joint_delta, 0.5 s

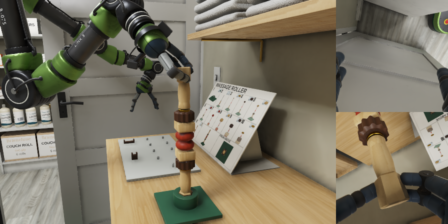R joints 38 0 133 -25 -93 -86, 444 -521 332, 67 -21 -71, 51 82 24, 23, tips 0 -22 129, 12 18 130, -12 17 129. L joints 2 48 28 -1 -116 -2, 637 240 107, 0 0 -100, -100 0 0, 126, tips 0 75 145, 12 -74 147, -12 -74 147. Torso joints 816. Base. Camera 141 -995 378, 45 87 -22, 89 -46 -1

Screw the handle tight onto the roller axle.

R476503499452472548485t500513492i500487494m500493497 L500499502500499500500 B500500500
